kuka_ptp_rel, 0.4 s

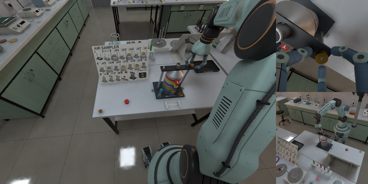R joints 29 19 86 5 68 60, 452 -238 263, 1 0 -100, -1 -100 0, 44, tips 0 -30 146, 26 14 146, -26 15 146. Torso joints 271. Base. Head -12 56. Camera 42 195 679, 55 -12 -83, -21 -98 0

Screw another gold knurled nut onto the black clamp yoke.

PTP_REL {A1 -0.56, A2 -2.19, A3 -0.95, A4 -0.16, A5 3.08, A6 -0.64}
GRIP(38.0)
SET_thumb({thumb_x 0.0, thumb_y 1.9, thumb_z -0.4})
SET_index({index_x -3.2, index_y -0.7, index_z 0.0})
SET_middle({middle_x 2.0, middle_y -1.6, middle_z -0.3})
